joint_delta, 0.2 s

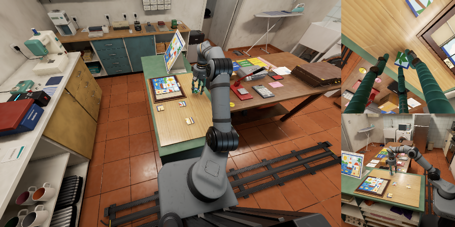R joints 37 -30 44 59 -31 92 -33, 639 -167 65, -1 -6 -100, 0 100 -6, 57. Torso joints 700. Base. Head -10 52. Camera 14 155 646, 60 -11 -79, -18 -98 0

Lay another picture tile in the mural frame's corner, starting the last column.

R508471504488521513704495 B500500500 E500500
